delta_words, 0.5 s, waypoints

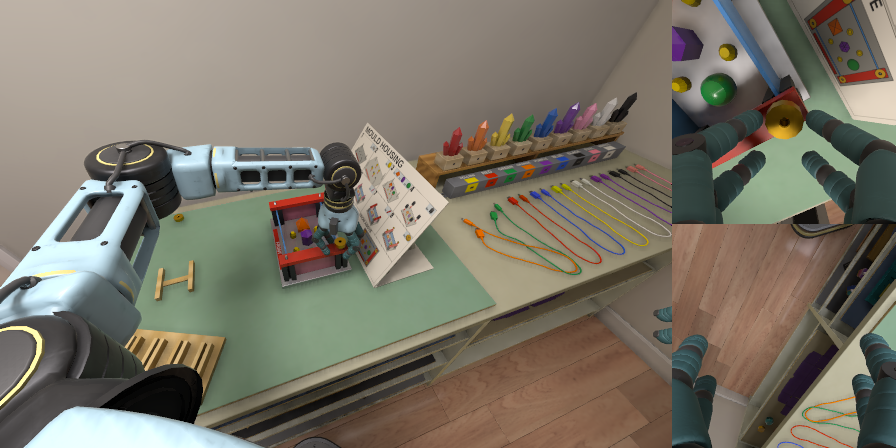R 473 329 104, 0 100 0, -76 0 65, 112, tips 19 -66 131, 19 66 131, -19 66 131, -19 -66 131. L 5 484 406, 0 100 0, 97 0 -25, 32, tips 19 24 131, 19 -24 131, -19 -23 131, -19 23 131. Base. Head 27 45. Camera 603, 0 71 71, 100 0 0

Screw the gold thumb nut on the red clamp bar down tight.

R right 0 tipaway 0i500500500m500500500r500500500 L right 20 away 8 ccw 70 open 1t500501500i500500500m500500500r500500500 B500500500
